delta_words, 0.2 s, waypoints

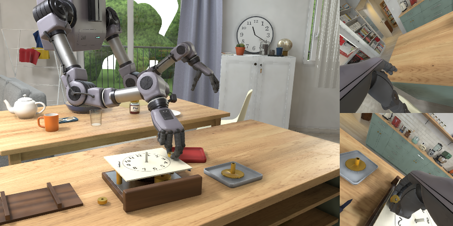R 16 359 982, 0 100 0, 57 0 -82, 16, tips 16 31 124, 22 62 125, 5 63 125, -11 40 61, -27 38 56. L 178 276 1680, 0 100 0, -95 0 30, 96, tips 15 12 123, 26 -105 124, 5 -106 125, -16 -106 122, -40 -102 103. Base. Camera 1301, 1 23 97, 100 -2 0

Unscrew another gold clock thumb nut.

R near 1 ccw 27 close 15t500520493i499490497m500490496r500500498l500500499 L right 0 tipaway 0 B500500500
